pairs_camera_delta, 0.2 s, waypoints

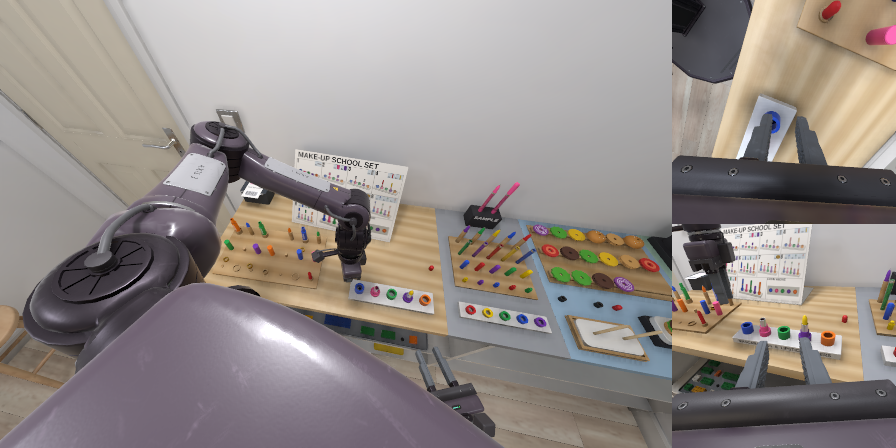R 224 318 544, -17 -63 76, 99 -14 10, 33. L 37 155 698, 0 61 79, -13 -79 60, 25. Base. Head 34 53. Camera 769, 0 -60 -80

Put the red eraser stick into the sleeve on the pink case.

R: position x=+0 y=+0 z=+0 rotation rx=-0.1 ry=-0.2 rz=+0.5 | L: position x=-49 y=-6 z=+9 rotation rx=+0.1 ry=+0.4 rz=-0.3 | base forward=+0 left=+0 turn_left=+0.0
